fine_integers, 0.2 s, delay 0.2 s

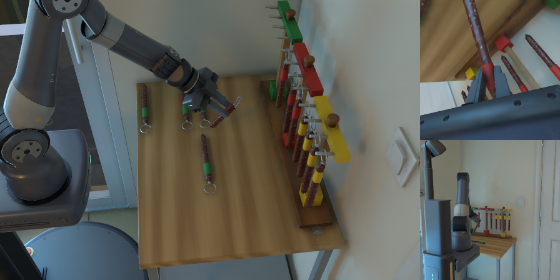R 563 133 190, 71 -13 -69, 43 86 28, 17. Base. Camera 412 -746 1078, 8 65 -75, 99 -11 1
56281,13287,19009,6601,22430,1057,1718,0,0,0

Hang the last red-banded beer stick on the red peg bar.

61325,14953,22152,3550,21088,506,1515,4,-1,0
